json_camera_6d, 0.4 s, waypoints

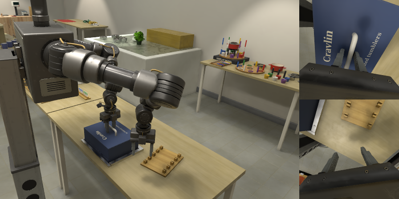R -35 251 1112, -5 91 42, 100 7 -3, 70. L -227 176 1381, -5 91 41, 74 -25 62, 31. Base. Camera 1654, 4 -91 -41
{"right": {"position": [-0.035, 0.251, 1.112], "rotation": [0.060, -0.412, 0.909, 0.997, 0.068, -0.035], "gripper": 0.070}, "left": {"position": [-0.227, 0.176, 1.381], "rotation": [-0.667, -0.337, 0.664, 0.743, -0.245, 0.622], "gripper": 0.031}, "base": [0.000, 0.000, 0.000]}

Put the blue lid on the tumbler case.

{"right": {"position": [-0.035, 0.250, 1.112], "rotation": [0.060, -0.412, 0.909, 0.997, 0.068, -0.035], "gripper": 0.070}, "left": {"position": [-0.227, 0.174, 1.380], "rotation": [-0.668, -0.335, 0.664, 0.742, -0.247, 0.623], "gripper": 0.044}, "base": [0.000, 0.000, 0.000]}
